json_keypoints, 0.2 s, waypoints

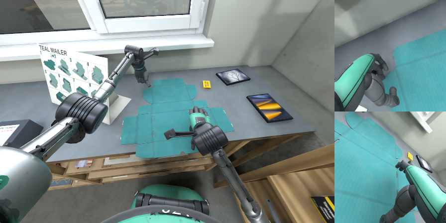R 404 -69 814, 14 -3 -99, 99 1 14, 96, tips 15 -36 106, 21 130 107, 4 130 108, -13 131 105, -31 125 83. L 681 182 812, -29 -28 -92, -84 -39 38, 29, tips 16 -17 107, 16 -77 108, 6 -43 74, -10 -40 66, -22 -39 60. Base. Head 6 43. Camera 153 8 1252, 61 8 -79, 10 -99 -2
{"right": {"points": [387.4, -65.3, 932.4, 346.4, -69.3, 805.6, 461.3, -68.1, 821.5], "thumb": [14.8, -36.4, 105.7], "index": [21.1, 129.6, 107.1], "middle": [3.8, 130.2, 108.3], "ring": [-12.7, 130.7, 104.6], "little": [-30.7, 124.9, 83.3]}, "left": {"points": [715.5, 215.4, 921.6, 660.8, 172.0, 821.0, 701.6, 191.1, 802.4], "thumb": [16.2, -16.6, 106.7], "index": [16.0, -77.4, 107.5], "middle": [6.0, -43.4, 74.4], "ring": [-9.9, -40.1, 66.3], "little": [-21.5, -39.2, 59.6]}, "base": [0.0, 0.0, 0.000], "head": [0.104, 0.743]}

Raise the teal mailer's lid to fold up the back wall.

{"right": {"points": [387.5, -65.1, 932.9, 346.3, -69.0, 806.2, 461.2, -67.7, 821.9], "thumb": [14.7, -36.3, 105.8], "index": [21.0, 130.3, 107.6], "ring": [-12.6, 130.8, 104.5]}, "left": {"points": [715.2, 215.6, 921.6, 660.4, 172.1, 821.0, 701.3, 191.3, 802.4], "thumb": [16.1, -16.5, 106.5], "index": [15.8, -77.3, 107.5], "middle": [6.1, -43.4, 74.5], "ring": [-9.9, -40.1, 66.4], "little": [-21.2, -39.2, 60.0]}, "head": [0.102, 0.743]}
